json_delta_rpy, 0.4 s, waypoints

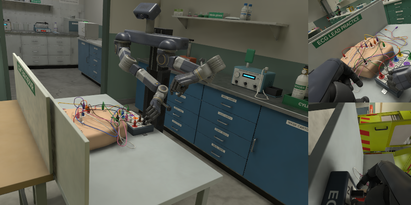R 406 357 57, 71 -24 -66, 48 85 21, 11, tips 14 29 124, 15 66 125, 7 43 70, -10 41 63, -22 40 55. L 384 515 259, -1 -33 -95, -75 63 -21, 11, tips 15 -28 125, 15 -65 126, 7 -43 74, -10 -41 66, -21 -39 60. Base. Camera 1340 1132 590, -75 -58 -33, -64 76 10

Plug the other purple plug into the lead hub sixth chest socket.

{"right": {"position": {"x": -11.8, "y": -6.3, "z": 52.4}, "rotation": {"roll": 1.4, "pitch": 2.5, "yaw": -0.4}, "thumb": {"thumb_x": 1.0, "thumb_y": -0.5, "thumb_z": -0.2}, "index": {"index_x": -0.5, "index_y": -0.3, "index_z": -0.2}, "middle": {"middle_x": -1.0, "middle_y": -0.2, "middle_z": 3.5}, "ring": {"ring_x": 0.0, "ring_y": 0.1, "ring_z": 2.8}, "little": {"little_x": 1.1, "little_y": -1.1, "little_z": 4.4}}, "left": {"position": {"x": 0.0, "y": -0.7, "z": -0.5}, "rotation": {"roll": -0.1, "pitch": 0.0, "yaw": 0.0}, "grip": 0.13, "thumb": {"thumb_x": 0.0, "thumb_y": 0.5, "thumb_z": 0.0}, "index": {"index_x": 0.0, "index_y": -1.0, "index_z": 0.0}, "middle": {"middle_x": -0.1, "middle_y": 0.0, "middle_z": 0.1}, "ring": {"ring_x": 0.0, "ring_y": 0.0, "ring_z": -0.4}, "little": {"little_x": -0.6, "little_y": 0.3, "little_z": 0.1}}, "base": {"forward": 0.0, "left": 0.1, "turn_left": 0.0}}
